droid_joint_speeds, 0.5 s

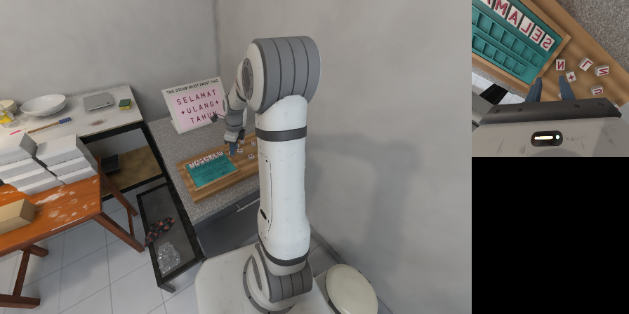R joints 4 21 110 1 49 -60, 543 -32 101, 0 1 -100, 83 -56 0, 34. Torso joints 474. Base. Head -17 46. Camera 1 126 637, 66 -20 -72, -29 -96 0

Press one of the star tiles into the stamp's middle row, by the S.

[0.49, 0.12, -0.15, 0.00, 0.03, 0.56, 0.69, 0.000, 0.000, 0.000, 0.000, 0.00, 0.00]
